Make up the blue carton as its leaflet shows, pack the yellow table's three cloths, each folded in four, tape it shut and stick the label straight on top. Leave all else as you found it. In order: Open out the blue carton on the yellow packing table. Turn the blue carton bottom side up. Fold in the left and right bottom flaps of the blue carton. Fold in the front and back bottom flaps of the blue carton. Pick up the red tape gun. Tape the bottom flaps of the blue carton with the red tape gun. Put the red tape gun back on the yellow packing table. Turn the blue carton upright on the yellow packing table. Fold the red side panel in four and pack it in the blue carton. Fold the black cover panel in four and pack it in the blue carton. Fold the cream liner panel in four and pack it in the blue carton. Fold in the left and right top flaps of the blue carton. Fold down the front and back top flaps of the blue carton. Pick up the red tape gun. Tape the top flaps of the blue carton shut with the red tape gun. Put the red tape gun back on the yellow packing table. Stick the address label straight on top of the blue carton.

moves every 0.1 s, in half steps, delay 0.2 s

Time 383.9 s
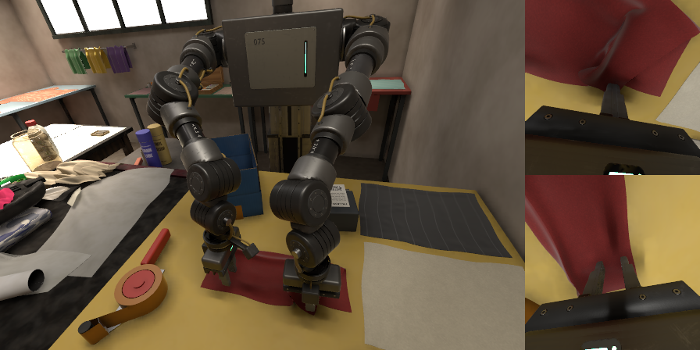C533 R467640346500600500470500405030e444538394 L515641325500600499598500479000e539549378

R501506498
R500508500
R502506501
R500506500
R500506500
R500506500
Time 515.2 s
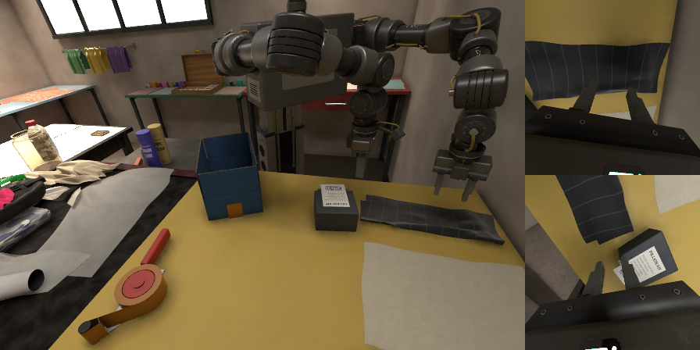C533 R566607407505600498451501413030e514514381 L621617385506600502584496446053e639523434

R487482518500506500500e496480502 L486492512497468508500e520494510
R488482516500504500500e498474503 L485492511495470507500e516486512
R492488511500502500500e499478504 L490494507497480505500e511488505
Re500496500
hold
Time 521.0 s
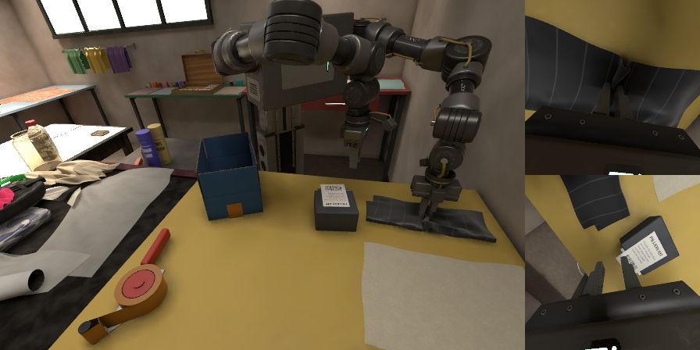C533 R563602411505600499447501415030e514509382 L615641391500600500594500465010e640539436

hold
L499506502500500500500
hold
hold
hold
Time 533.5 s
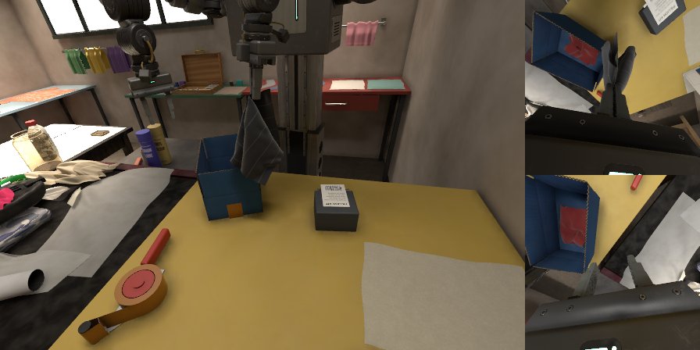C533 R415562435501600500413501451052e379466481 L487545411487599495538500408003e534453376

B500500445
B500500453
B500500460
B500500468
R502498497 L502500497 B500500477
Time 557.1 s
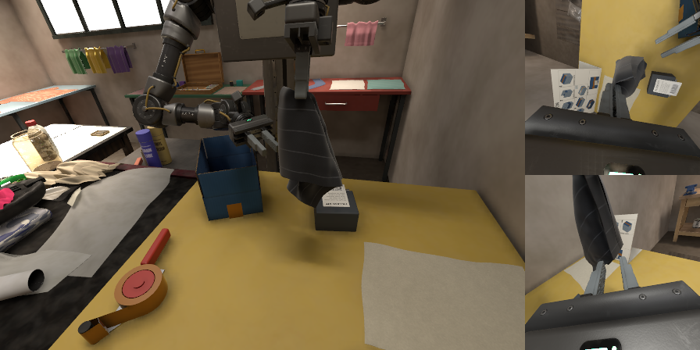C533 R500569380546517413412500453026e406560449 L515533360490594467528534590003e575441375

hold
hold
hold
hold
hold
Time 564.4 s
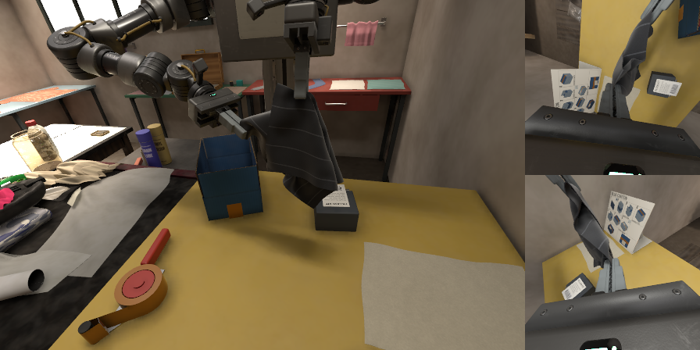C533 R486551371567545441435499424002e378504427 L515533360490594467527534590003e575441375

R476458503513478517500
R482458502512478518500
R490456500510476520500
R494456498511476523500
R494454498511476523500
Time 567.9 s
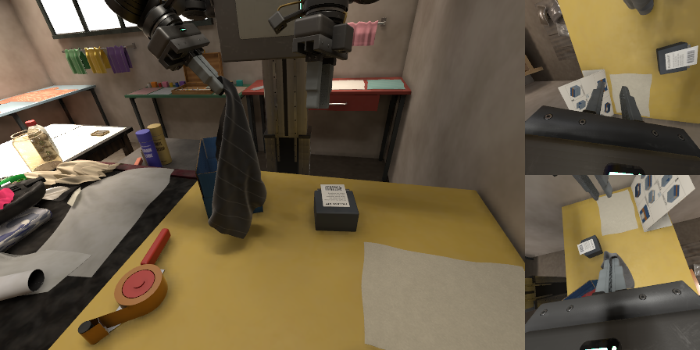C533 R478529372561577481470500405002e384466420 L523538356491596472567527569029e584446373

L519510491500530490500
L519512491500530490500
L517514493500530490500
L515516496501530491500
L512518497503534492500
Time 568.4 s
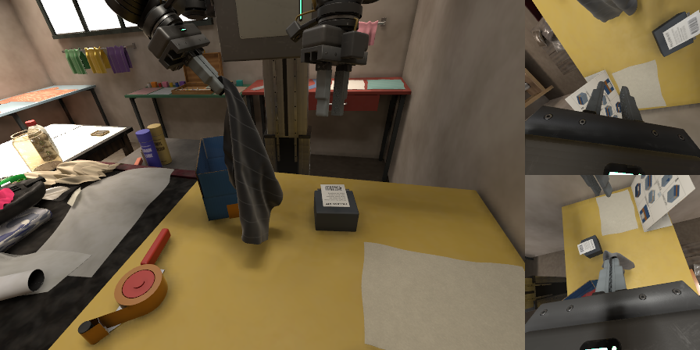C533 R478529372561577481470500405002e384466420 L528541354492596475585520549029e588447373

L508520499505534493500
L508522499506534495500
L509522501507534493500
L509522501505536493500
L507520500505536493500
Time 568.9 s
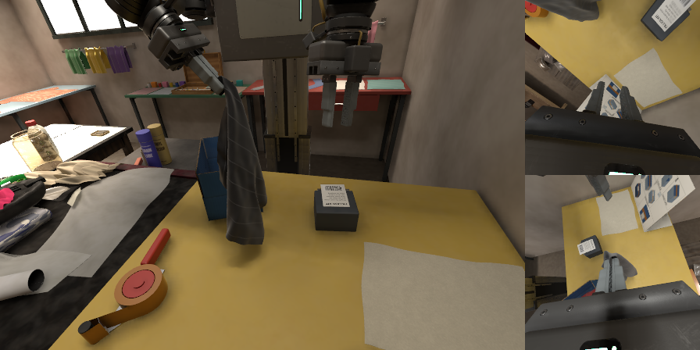C533 R478529372561577481470500405002e384466420 L530546354491598481597513522029e591451372

L507520500505534493500e500508497
L507522500505534493500e494506498
L507522500505534493500
L510520500506536495500
L510522500507536493500
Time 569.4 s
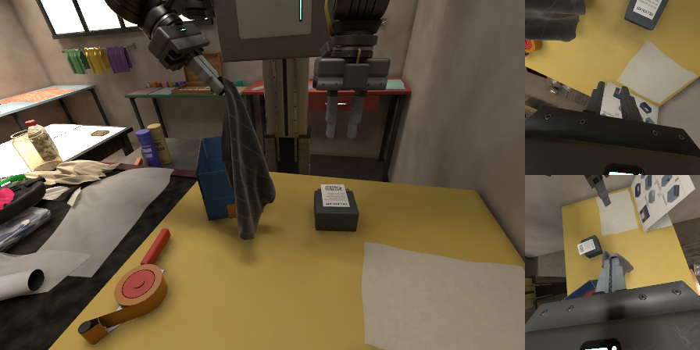C533 R478529372561577481470500405002e384466420 L532552354492599488599507491029e590453371

L510522500505534493500
L509522501505534493500
L510520500505534493500
L508520499505536493500
L507522500505536493500
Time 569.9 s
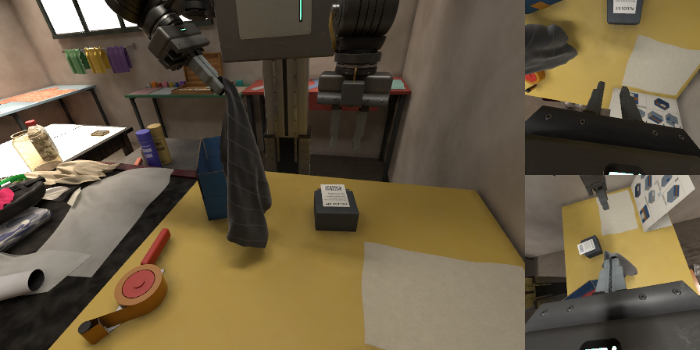C533 R478529371561577481470500405002e384466420 L535558354496600496591502459029e589456370

L507520500505532493500
L504512501503520495500
hold
hold
hold
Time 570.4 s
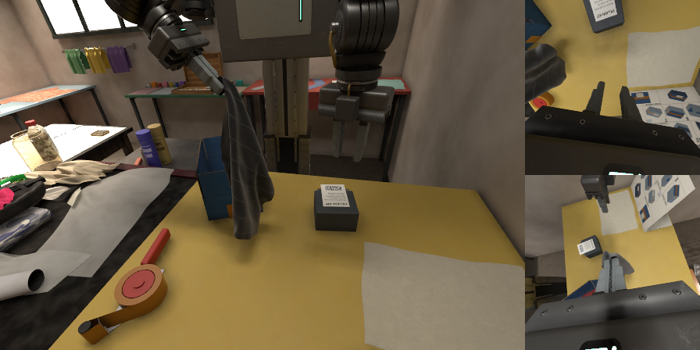C533 R478529371561577481470500405002e384466420 L536562353500600500580500440029e585458369

L500500500
hold
hold
L500508500498512506500
L497516500497526510500
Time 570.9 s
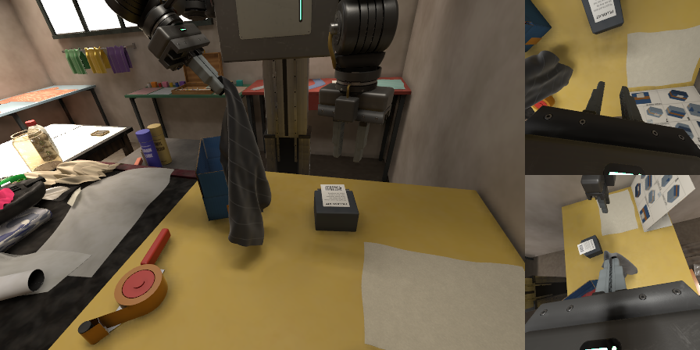C533 R478529372561577481470500405002e384466420 L536562353500600500580500440029e585458369

L497522500498532513500
L496522499497532515500e537532497
L494520501497532515500e544542497
L494520501497532515500
L494520501497532515500
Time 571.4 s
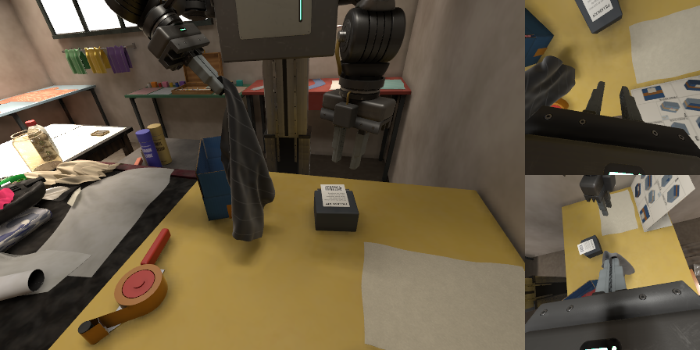C533 R478529372561577481470500405002e384466420 L535566353490600499564506423029e593464368

L493520503497532515500
L495522504497532515500
L493520503497532515500
L494520501497532515500
L494520501497532515500
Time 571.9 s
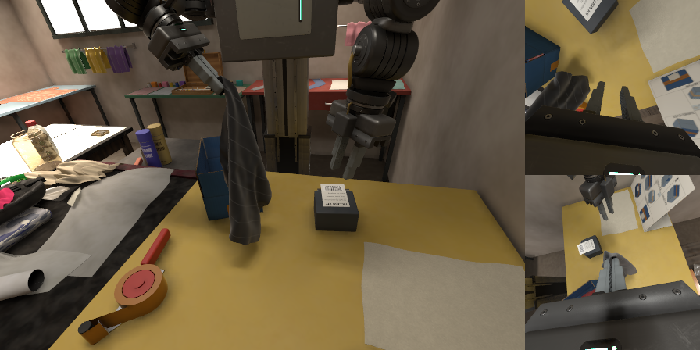C533 R478529372561577481470500405002e384466420 L534572354478597501538510408029e600471369

L495520504497532515500
L494520505498532513500
L495520504498532513500e516532502
L495520504497532515500e518534503
L493522503497530515500e513532502
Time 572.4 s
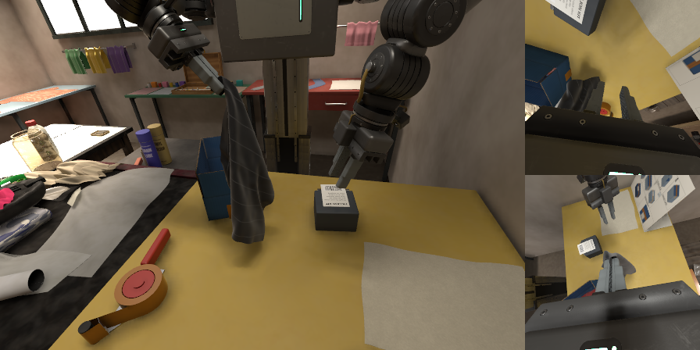C533 R478529372561577481470500405002e384466420 L532577354467594507509510401029e604477369

L492522504497530515500
L488526506499520522500
L481524506502510531500
L478528506504504535500
L477528508506504536500
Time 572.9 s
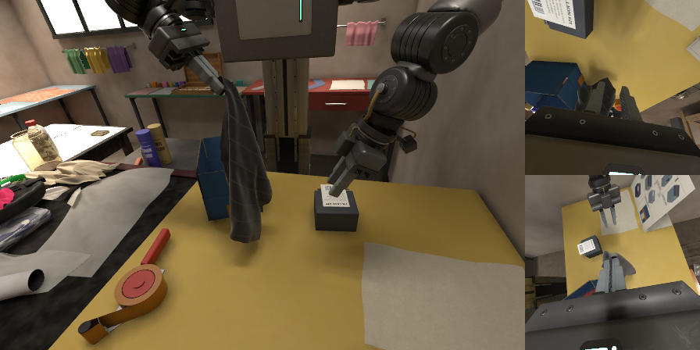C533 R478529371561577481470500405002e384466420 L530583356455588514485508401029e608487370

L477528508506504536500
L477526508504504535500
L477526505504504535500
L477526508506504536500
L477528508506504536500
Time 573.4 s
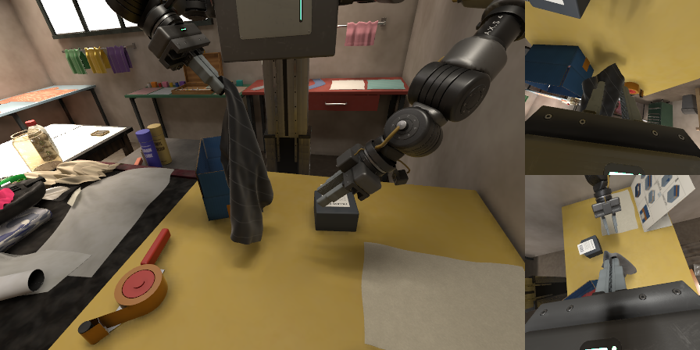C533 R478529371561577481470500405002e384466420 L524590357431569520478506403029e613502374

L480526508504504535500
L480526508504504535500
L480526508506504536500
L477526508506504536500
L481524506506504533500
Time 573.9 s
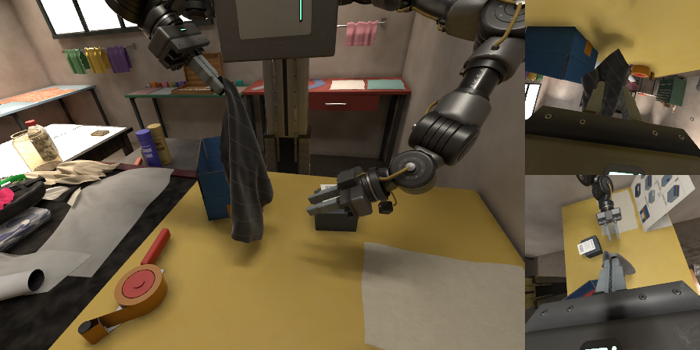C533 R478529372561577481470500405002e384466420 L518597359414544526473503404029e610521379

L488516506502502521500
hold
hold
hold
hold
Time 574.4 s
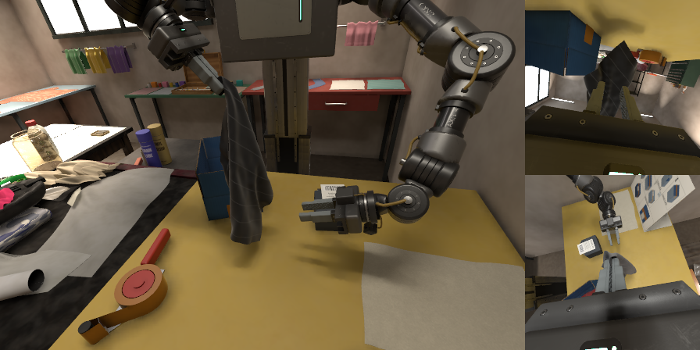C533 R478529371561577481470500405002e384466420 L515601360408526529470500405029e606531383

hold
hold
hold
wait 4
R500500500503500512500e521470488
R500502500508500523500
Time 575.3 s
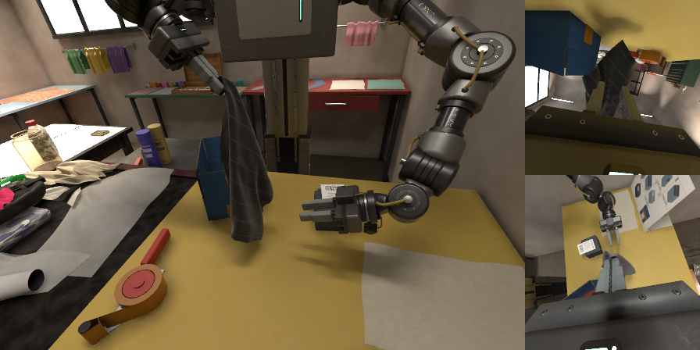C533 R478529372561577481470500405002e384466420 L515601360408526528471500404029e606531383

R504502498508498530500
R506504499509500531500
R504502501509500531500
R500502500509500529500
R500502500509500529500
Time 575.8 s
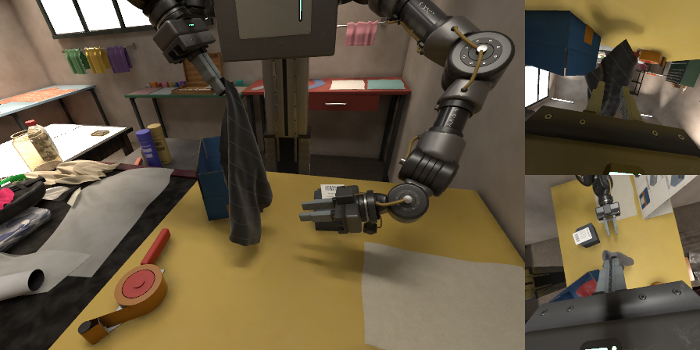C533 R479530371544589486470500405002e398454413 L515601360408526528471500404029e606531383

R500502500509500529500
R503502500509500531500
R506504499509500531500
R506502499508500530500
R504504501509500529500
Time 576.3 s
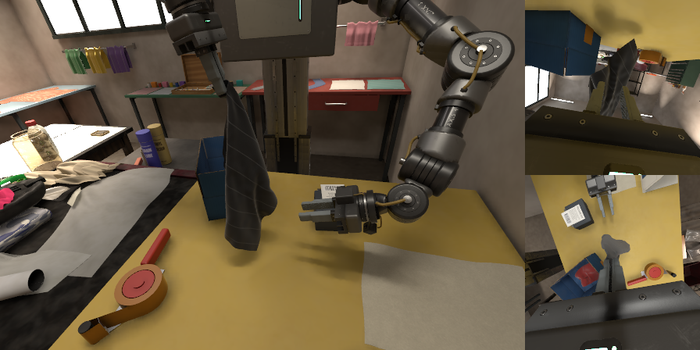C533 R479531371520598494470500405002e417445407 L515601360408526528470500404029e606531383

R503502500509498529500
R503502500511498530500
R506502499509500529500e596484493
R506502499509500529500
R503500500504500518500e565486502
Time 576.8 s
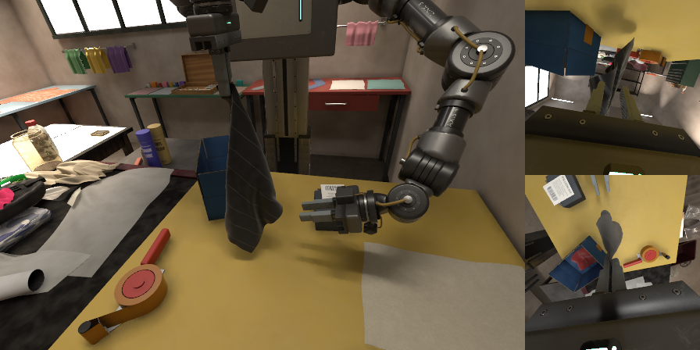C533 R480531371494600502471500404002e439441403 L515601360408526528471500404029e606531383

R500500500501500508500
hold
R496500502
hold
hold
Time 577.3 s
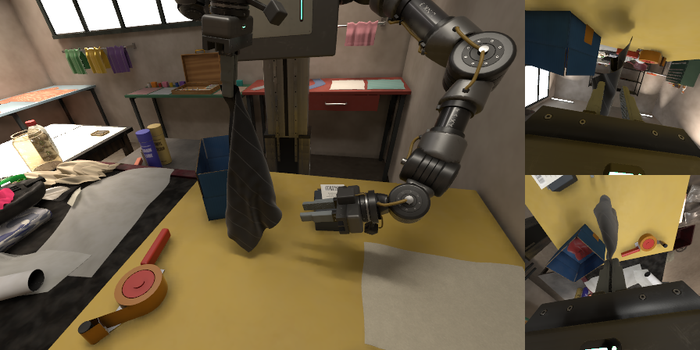C533 R481532371483598505470500405002e448439404 L515601360408526528471500404029e606531383

hold
R504500501
hold
R500500500
hold
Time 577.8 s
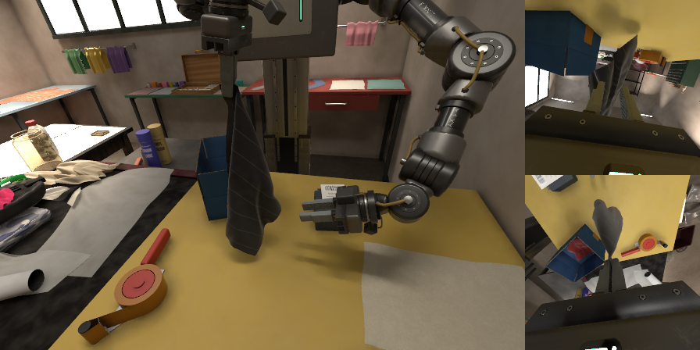C533 R481532371483598505470500405002e448439404 L515601360408526528471500404029e606531383

hold
hold
hold
hold
hold
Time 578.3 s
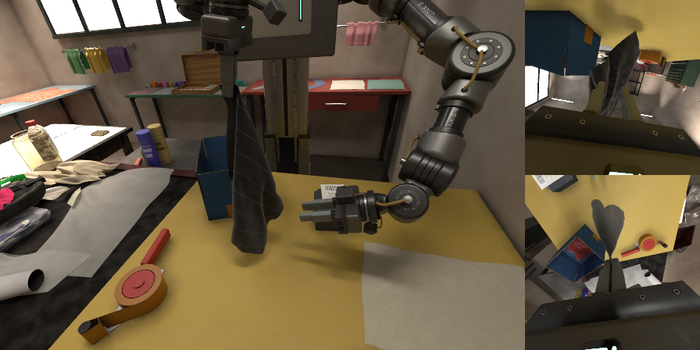C533 R481532371483598505470500405002e448439404 L515601360408526528471500404029e606531383

hold
hold
hold
hold
hold
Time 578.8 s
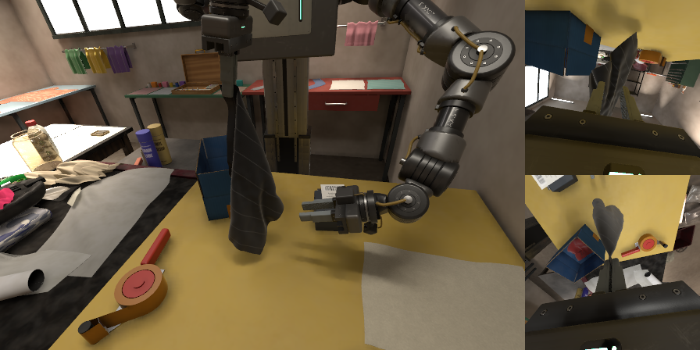C533 R481532371483598505470500405002e448439404 L515601360408526528471500404029e606531383

hold
hold
hold
hold
hold
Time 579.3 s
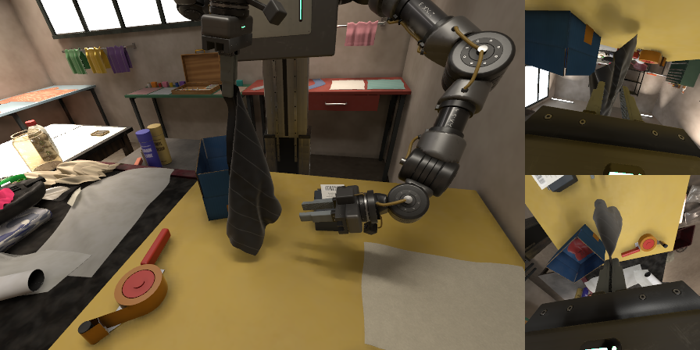C533 R481532371483598505470500405002e448439404 L515601360408526528471500404029e606531383

hold
hold
hold
hold
hold
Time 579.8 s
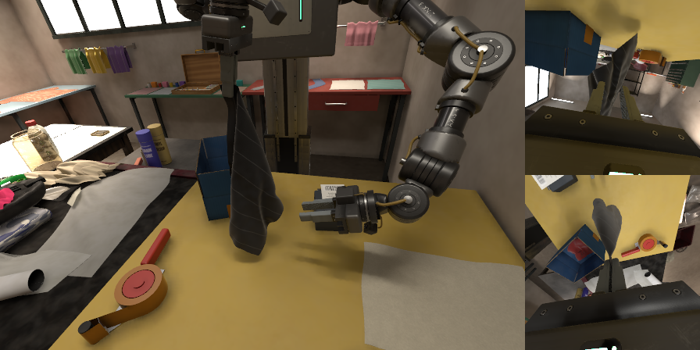C533 R481532371483598505470500405002e448439404 L515601360408526528471500404029e606531383

hold
hold
hold
hold
hold
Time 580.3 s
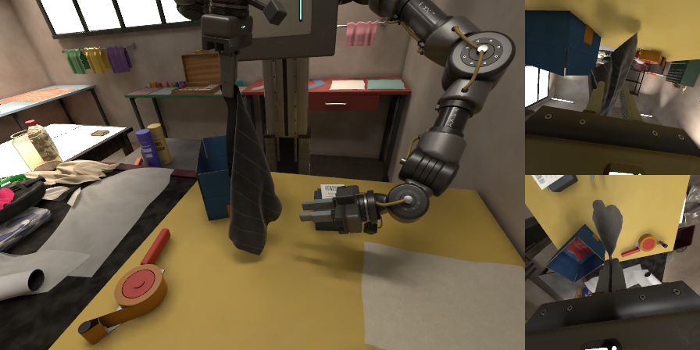C533 R481532371483598505470500405002e448439404 L515601360408526528471500404029e606531383

hold
hold
hold
hold
hold
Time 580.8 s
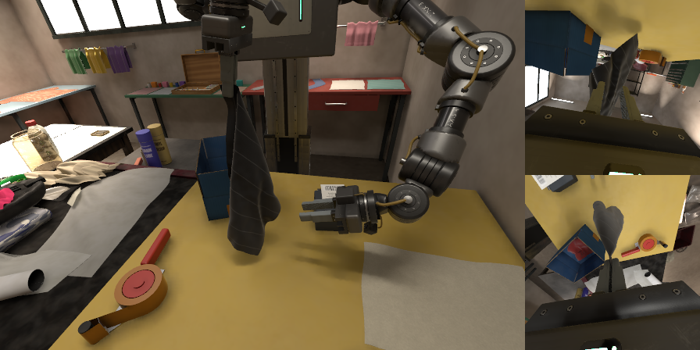C533 R481532371483598505470500405002e448439404 L515601360408526528471500404029e606531383

hold
hold
hold
hold
hold
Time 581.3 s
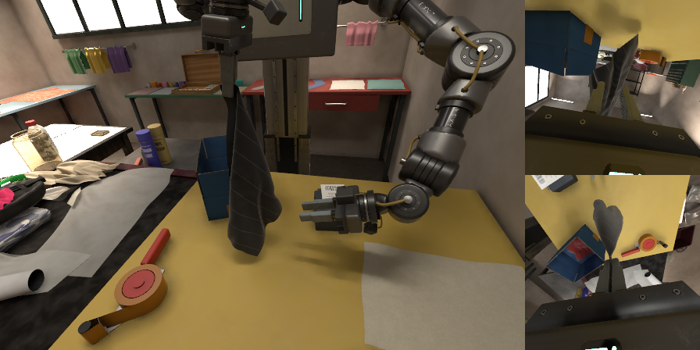C533 R481532371483598505470500405002e448439404 L515601360408526528471500404029e606531383

hold
hold
hold
R499500502498510499500
R499500502497522498500
R499500502497528498500
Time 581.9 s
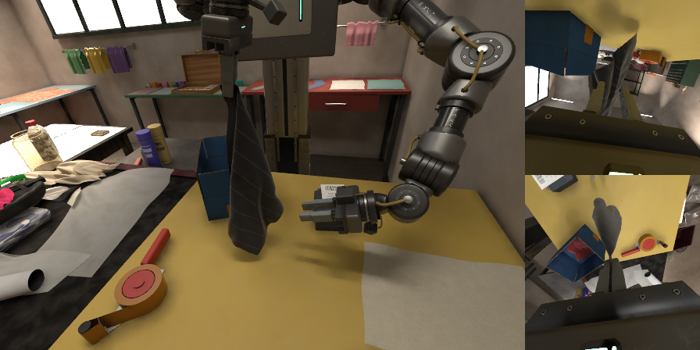C533 R481532371483598505470500405002e447439404 L515601360408526528471500404029e606531383

R499500502497528498500e490500500
R500498500497528498500e492492504
R502498501495530497500
R502498501495530497500
R499500502498528496500
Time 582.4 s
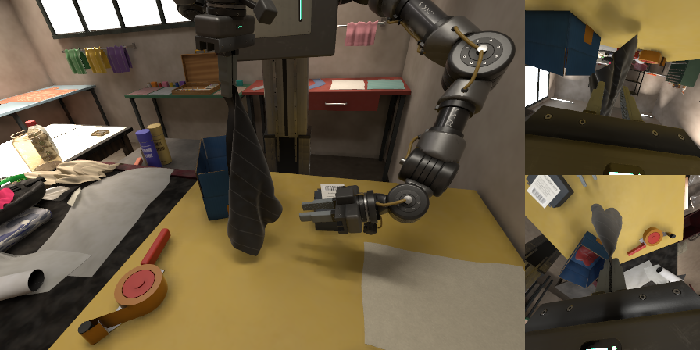C533 R481532371487599506448498415002e445439404 L515601360408526528471500404029e606531383

R497500500498528496500
R498500499497528498500
R500498500497530498500
R502498501497528498500
R502500501497528498500
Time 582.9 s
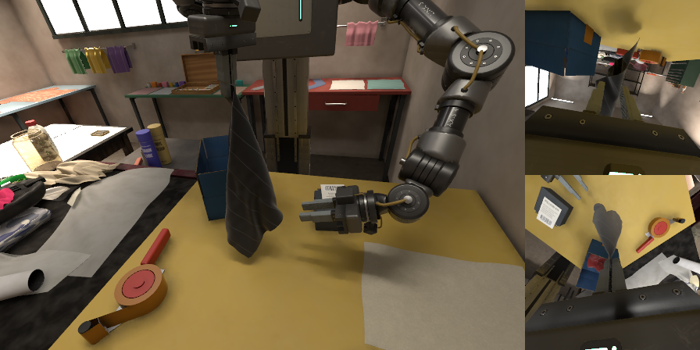C533 R481532371491599506428497431002e440441403 L515601360408526528471500404029e606531383

R500500500497528498500
R500498500497530498500
R497498500495530497500e486500502
R499500502495528497500
R500498500497528498500
